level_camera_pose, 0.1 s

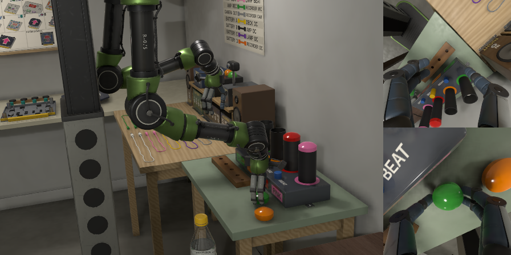R 180 687 1413, 0 100 0, -32 0 -95, 50, tips 0 -34 145, 12 34 146, -12 34 147. L 63 486 1780, 0 100 0, 62 0 79, 67, tips 0 43 146, 12 -41 146, -12 -41 146. Base. Camera 713, -2 30 95, 100 6 0
R545672603500600500468500405050t500500500i500500500m500500500 L516622695500600500562500579067t500500500i500500500m500500500 B500500500

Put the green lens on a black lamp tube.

R545661609500600499469499405035t500511498i500491499m500491498 L516621695500600500562500579067
